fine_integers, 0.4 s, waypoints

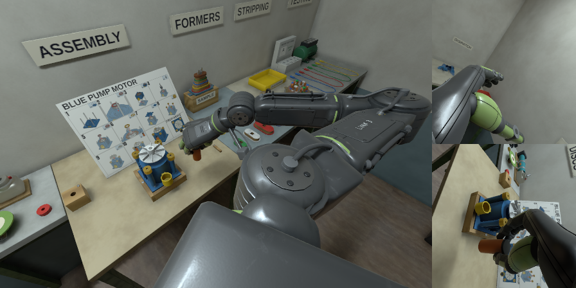R 287 -421 991, 32 -33 -89, 73 68 1, 20, tips 15 28 124, 24 64 125, 7 63 125, -10 43 56, -22 42 51. L 430 335 1412, 95 -26 -16, -30 -91 -29, 96, tips 15 12 123, 21 -106 124, 4 -106 125, -13 -107 122, -28 -104 102. Base. Head -65 45. Camera 53 -73 1430, 30 -64 -71, -91 -43 0
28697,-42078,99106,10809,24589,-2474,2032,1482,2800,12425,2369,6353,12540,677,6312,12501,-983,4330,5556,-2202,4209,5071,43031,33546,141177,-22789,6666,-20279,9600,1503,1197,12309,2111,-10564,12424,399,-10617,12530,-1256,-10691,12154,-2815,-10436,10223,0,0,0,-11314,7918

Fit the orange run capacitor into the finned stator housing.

34315,-34906,102137,5296,25760,-1255,569,1793,5525,11388,2172,4827,12037,584,4962,11922,-994,4355,5547,-2131,4128,5153,43221,33483,141167,-22800,6672,-20267,9600,1500,1195,12310,2111,-10562,12425,399,-10616,12531,-1257,-10692,12153,-2816,-10435,10223,-1,-8,-1,-11309,7918
